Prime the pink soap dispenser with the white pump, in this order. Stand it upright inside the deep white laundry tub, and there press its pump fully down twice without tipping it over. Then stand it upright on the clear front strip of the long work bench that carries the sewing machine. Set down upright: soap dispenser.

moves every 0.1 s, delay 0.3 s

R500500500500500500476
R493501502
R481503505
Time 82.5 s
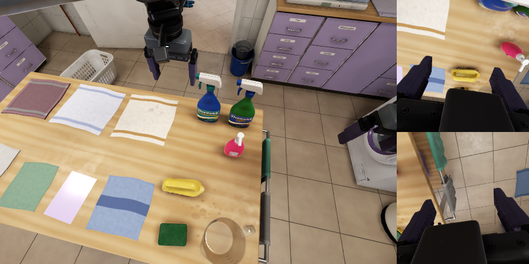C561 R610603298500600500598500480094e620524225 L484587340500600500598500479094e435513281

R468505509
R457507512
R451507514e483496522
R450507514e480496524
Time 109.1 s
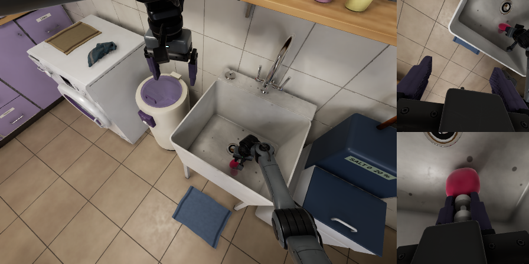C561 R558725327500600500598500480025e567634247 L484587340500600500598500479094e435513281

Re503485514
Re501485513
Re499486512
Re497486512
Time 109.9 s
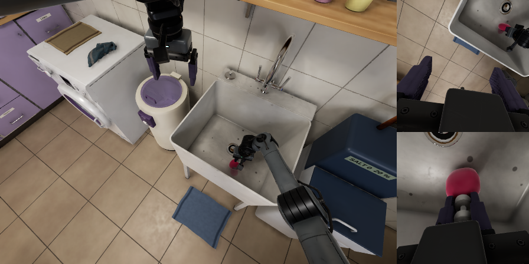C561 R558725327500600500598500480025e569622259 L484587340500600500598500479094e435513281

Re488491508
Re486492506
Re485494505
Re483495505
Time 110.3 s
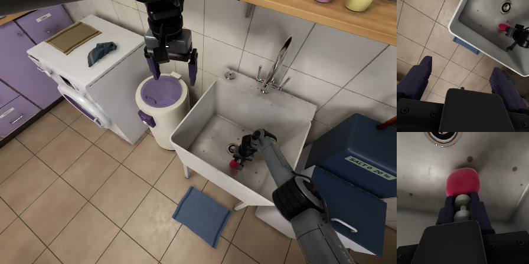C561 R558724327500600500598500480025e565616263 L484587340500600500598500479094e435513281

R500496503e499497502
R500490501e527497499
R503486499e538495498
R502478495e541491498
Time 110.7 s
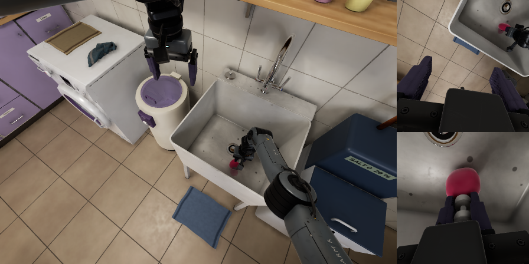C561 R557724327500600500598500480025e559613266 L484587340500600500598500479094e435513281

R499464498e540486498
R499454501e537481499
R500449502e531478501
R500448501e525478501
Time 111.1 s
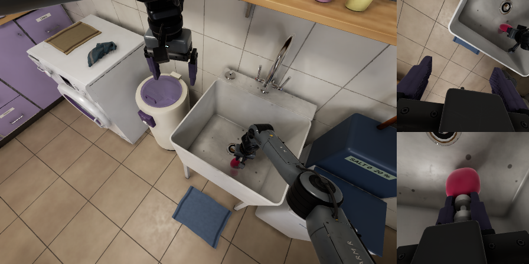C561 R558716326501600500598499480025e572611265 L484587340500600500598500479094e435513281

R500448501e521474503
R500448502e518466505
R500448502e515461506
R499448502e512456506
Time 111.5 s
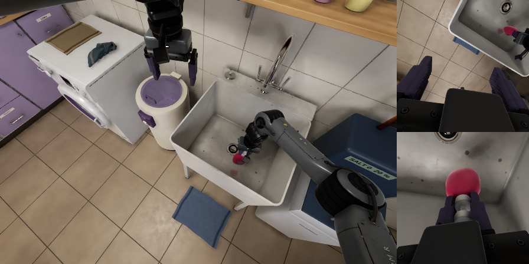C561 R558694326500600500598500480025e587603265 L484587340500600500598500479094e435513281

R499449501e509454505
R500449501e507452503
R500449501e505450502
R500448501e502451499
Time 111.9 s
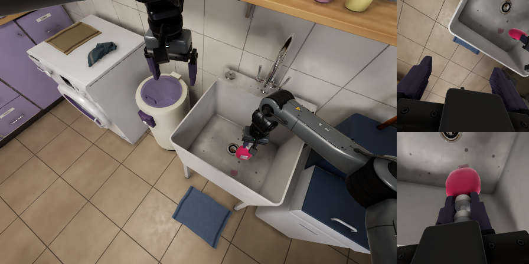C561 R558672327500600500598500480025e594586267 L484587340500600500598500479094e435513281

R500448501e497450498
R500450501e496452495
R499452501e493452493
R499460501e492458492
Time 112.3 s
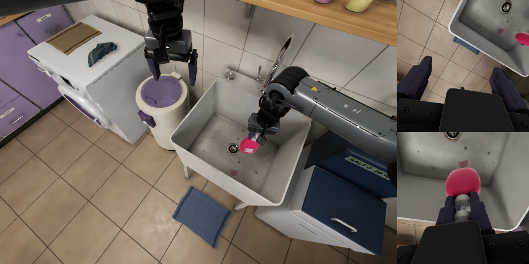C561 R558649326500600500598500480025e596565268 L484587340500600500598500479094e435513282

R500470501e492469493
R501482500e495482496
R500492500e498492498
hold
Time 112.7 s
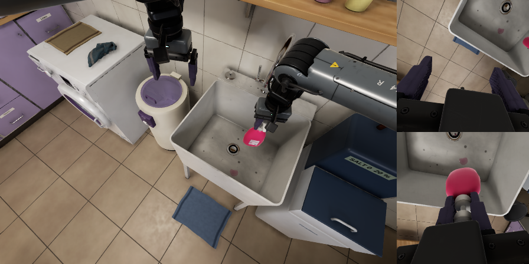C561 R558630327500600500598500480025e594544265 L484587340500600500598500479094e435513281

hold
hold
hold
hold
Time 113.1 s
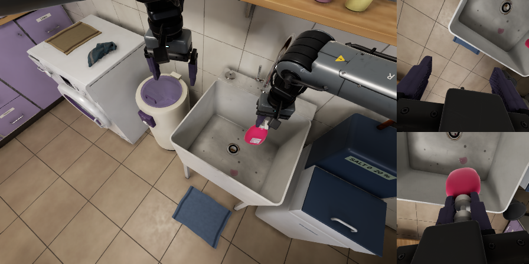C561 R558627326500600500598500480025e592539264 L484587340500600500598500479094e435513281

hold
B499498498
B496495493
B492491487
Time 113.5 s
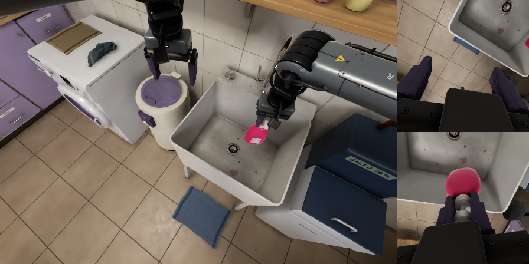C561 R558627326500600500598500480025e592539264 L484587340500600500598500479094e435513281

B487487481
B484482476
B481478470
B477475465
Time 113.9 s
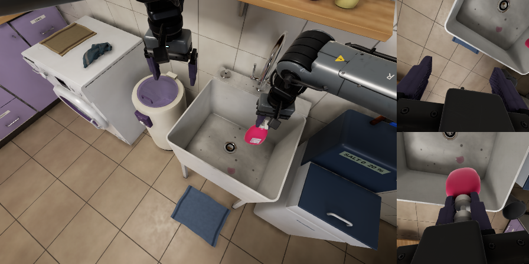C561 R557627327500600500598500480025e591539265 L484587340500600500598500479094e434513282

B473472460
B470468455
B467465451
B464463447
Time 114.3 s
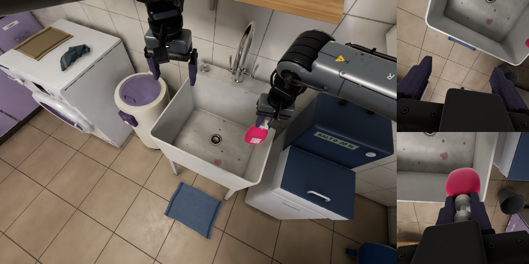C561 R558627327500600500598500480025e590539267 L484587340500600500598500479094e433513282

B462461443
B459458439
B457455436
B455453433
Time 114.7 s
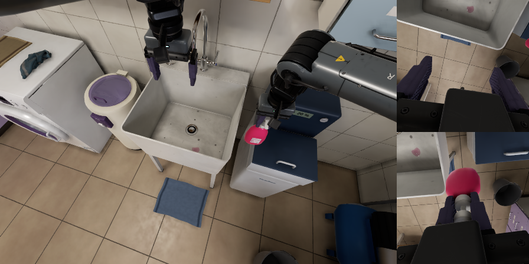C561 R558627327500600500598500480025e589539268 L484587340500600500598500479094e431513282

B454453431
B452452429
B451450428
B450449426
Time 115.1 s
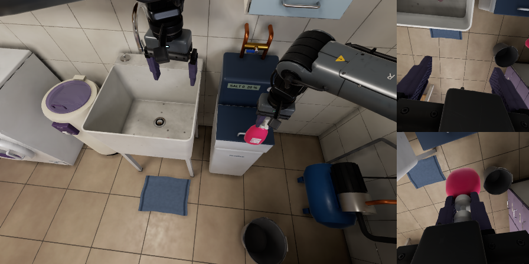C561 R558627327500600500598500480025e588539269 L484587340500600500598500479094e431513283

B449449426
B449449426
B450450426
B450450426
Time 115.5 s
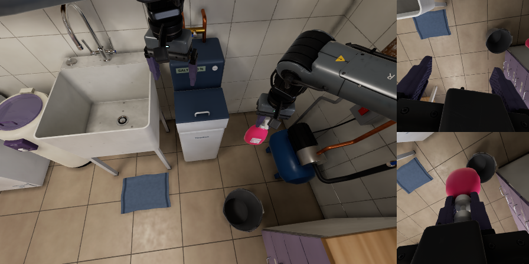C561 R558627327500600500598500480025e588539270 L484587340500600500598500479094e430513283

B451450428
B452451430
B454453431
B456455434
